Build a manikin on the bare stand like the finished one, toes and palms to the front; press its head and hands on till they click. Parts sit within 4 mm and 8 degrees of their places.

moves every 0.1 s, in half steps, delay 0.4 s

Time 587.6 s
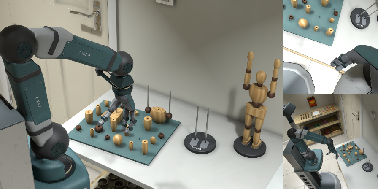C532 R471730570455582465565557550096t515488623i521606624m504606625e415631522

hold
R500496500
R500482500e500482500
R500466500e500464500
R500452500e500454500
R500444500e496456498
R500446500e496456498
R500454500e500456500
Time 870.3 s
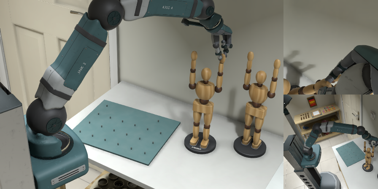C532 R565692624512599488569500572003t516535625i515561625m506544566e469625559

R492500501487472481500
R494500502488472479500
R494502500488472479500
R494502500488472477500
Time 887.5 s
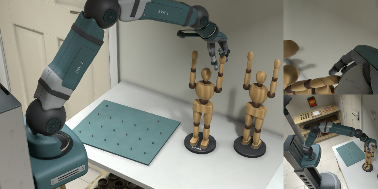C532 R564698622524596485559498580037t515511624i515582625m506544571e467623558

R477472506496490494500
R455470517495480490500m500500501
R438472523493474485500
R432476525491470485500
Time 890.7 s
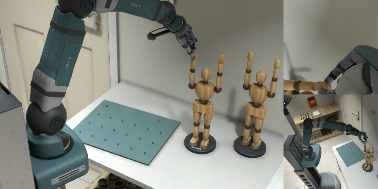C532 R540693631547588488525500597005t515531625i516559626m507543575e450614553

Rt501511497m500500497
Rm500500497
R500500502502502502500m500500497
R502498504503508508500m500500497
R504498504503512512500
R506498504505514514500m500500497
R506498504505516514500
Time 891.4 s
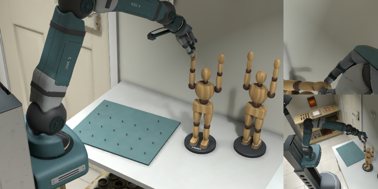C532 R540693631547588488525500597004t515532624i516558625m507544571e450614553

R506498504505516514500m500500497
R504500504503512510500
Rm500501497
hold
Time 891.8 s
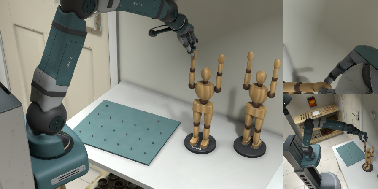C532 R540693632539591487532500595004t515532624i516558625m507544567e452615554

hold
R500502500t501505499i501495499
R500504500500500500500t500499500i500499500m500499501
R500502500t500498500i500502500
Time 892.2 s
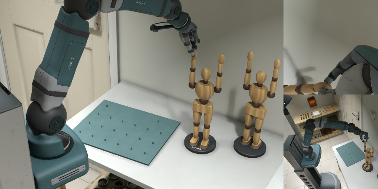C532 R541693633531594487540500592004t515532624i516558625m507544564e453616555

R500500500t500496500i499504500
R500498500t500494500i499509500m500500502
hold
R500498500t501498500m500500506
Ri500501500
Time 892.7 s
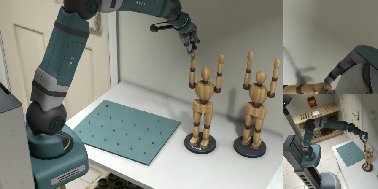C532 R541693633531594487540500592007t515530624i516559626m507544564e453616555

Rt500501500
Rt500501500m499500502
R498494498t500495500i500505500m499500502
R494466494t500491500i500510500m500500502
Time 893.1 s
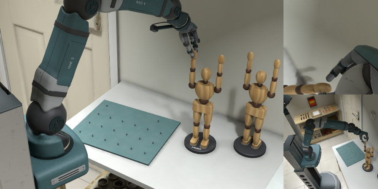C532 R541693633531594487540500592015t515525624i515568626m507544568e453616555

R483438485m500500502
R462432467t500495500m500500502
R442446449m500500502
R429470436
R427490432
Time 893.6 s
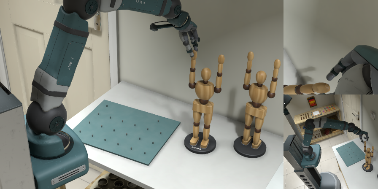C532 R540690632531594486540500592021t515522624i515572626m506544572e452616554

R435504439
R448508452
R468508471
hold
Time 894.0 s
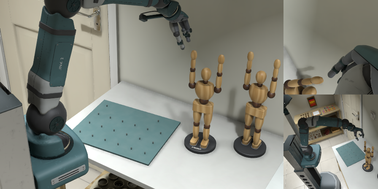C532 R529679623532594487540499592028t515517624i515577626m506544574e441610544

hold
hold
R528502526498496496500t500506500i500494500
R558506551497492492500
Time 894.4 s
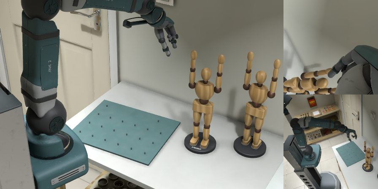C532 R518680613532594487540499592028t515517624i515577626m506544574e430608534

R579516570497490490500i500494500
R581522570497490490500i500496499
R571524564497490490500t500507499i500491498m500500498
R558524553497492492500t500501500i500499500m500500501
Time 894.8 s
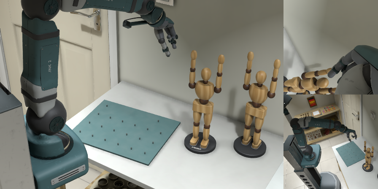C532 R520680614532594487539499592027t515518624i515576626m506544574e432608536

R534516531498494494500m500500501
R511506511
hold
hold
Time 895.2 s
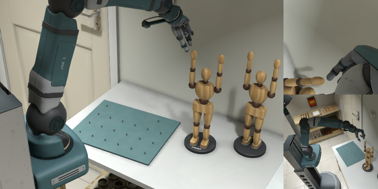C532 R536684628539591487532500595017t515524624i515568625m506544574e446612549

R500502500502504502500
R498506500502506504500
R498516498502504504500
R500524500
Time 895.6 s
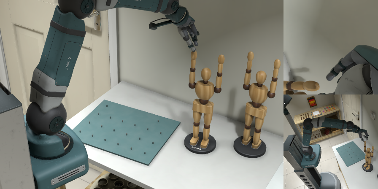C532 R540686632542590487530500595017t515524624i516569626m506543574e451614553

R500528500
R500526500
R500516500
R500506500
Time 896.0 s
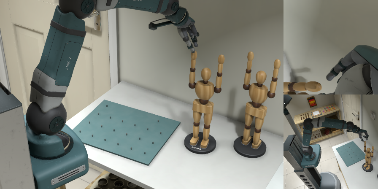C532 R540688632539591487532500595018t515524624i516569626m506543574e451615553

hold
hold
Rt500505500i500494500
hold
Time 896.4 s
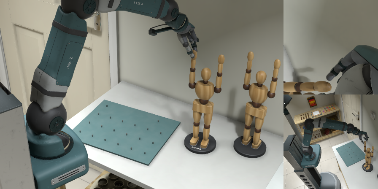C532 R540693632539591487532500595018t515524624i516569626m506543574e452615554

Rt500505500i500494500
Rt500505500i500494500
Rt500504500i500494500
Rt500504500i501493500
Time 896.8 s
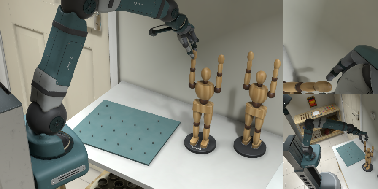C532 R540693632539591487532500595014t515526624i516567626m506543574e452615554

Rt500505500
Rt500504499i501495498m500500499
Rt500507498i501492497m500500497
Rt501511496i502489495
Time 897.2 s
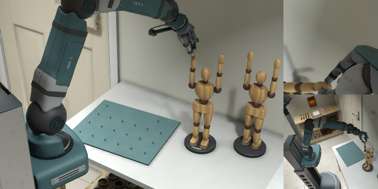C532 R540693632539591487532500595006t515531625i516560626m506543574e452615554

Rm500500497
Rt501512496i502488496m500500497
Rm500500497
Rt501511497m500500497
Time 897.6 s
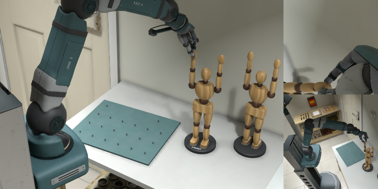C532 R540693632539591487532500595004t515532625i516558626m506544573e452615554

hold
R500498500500502502500m500500497
R502498500502506504500
R504498502503510508500t501508498i501492498m500500497
R504498504503510510500t501507498i500494498m500501498
